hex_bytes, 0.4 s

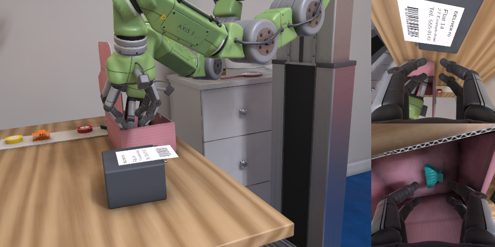R -151 256 875, -20 98 -5, 22 -1 -98, 55, tips 18 -35 147, 18 36 146, -18 35 146, -18 -36 146. L -124 170 689, -13 94 32, -92 0 -38, 26, tips 18 21 146, 18 -21 146, -18 -21 146, -18 21 146. Base. Camera 310, -1 27 96, 100 5 0

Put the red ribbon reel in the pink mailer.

72B5EF50479C7937C37A28007B97FB80083E8008008527FE8007C1801805801800800800800CBA800800800800800800800800800800800800800800800
